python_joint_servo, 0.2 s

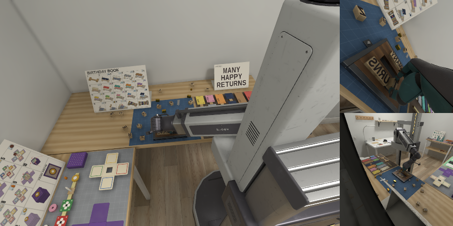R joints -65 72 27 -42 -82 74, 357 366 44, -5 -37 -93, 99 -12 -1, 5, tips 16 30 121, 15 68 123, 7 33 70, -8 29 64, -17 31 56. Torso joints 692. Base. Camera -271 419 848, 69 -6 -72, -17 -98 -8
arm.servo_j([-1.131, 1.260, 0.027, -0.730, -1.430, 1.288])
arm.gripper.move(0.005)
arm.move_thumb(0.016, 0.030, 0.121)
arm.move_index(0.015, 0.068, 0.123)
arm.move_middle(0.007, 0.033, 0.070)
arm.move_ring(-0.008, 0.029, 0.064)
arm.move_little(-0.017, 0.031, 0.056)
torso.move(0.692)
base.move(0.000, 0.000, 0.000)

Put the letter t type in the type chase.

arm.servo_j([-1.130, 1.250, 0.029, -0.731, -1.422, 1.294])
arm.gripper.move(0.000)
arm.move_thumb(0.018, 0.047, 0.115)
arm.move_index(0.018, 0.051, 0.119)
arm.move_ring(-0.009, 0.029, 0.063)
arm.move_little(-0.016, 0.031, 0.058)
